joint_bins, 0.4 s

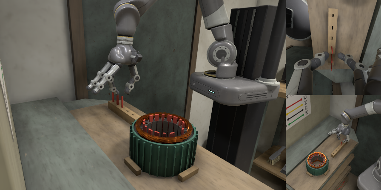R joints 43 16 45 120 -29 53 -18, 520 -19 132, 8 2 -100, 97 25 8, 25, tips 0 -25 176, 30 124 157, 0 23 178, -30 122 159. Torso joints 735. Camera 713 689 363, -35 -88 -33, -93 36 3

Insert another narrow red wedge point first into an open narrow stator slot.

123 134 124 131 124 119 136 22 128 133 128 128 128 128 128 122 128 128 127 129 128
